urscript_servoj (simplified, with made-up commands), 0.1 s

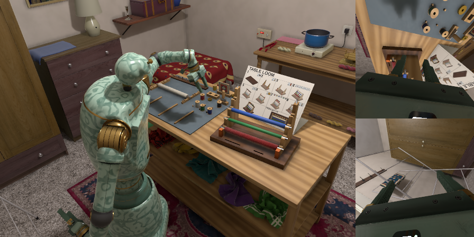R joints 4 36 -111 51 -79 104 -145, -229 -271 668, -80 45 40, -14 51 -85, 110. L joints 103 88 -70 130 123 -105 39, 438 376 1014, 39 -4 -92, 55 81 20, 44. Torso joints 227. Base. Camera 496 -1043 1767, -13 82 -56, 99 11 -7
right: servoj([0.0767, 0.6196, -1.9340, 0.8849, -1.3749, 1.8102, -2.5369])
right: rq_move(0)
left: servoj([1.8007, 1.5418, -1.2184, 2.2673, 2.1441, -1.8370, 0.6781])
left: rq_move(153)
set_torso([0.227])
set_base([0.000, 0.000, 0.0000])

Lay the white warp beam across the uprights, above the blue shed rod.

left: servoj([1.7908, 1.7538, -1.2278, 2.2805, 2.1996, -1.7589, 0.4534])
set_base([0.000, 0.000, -0.0004])
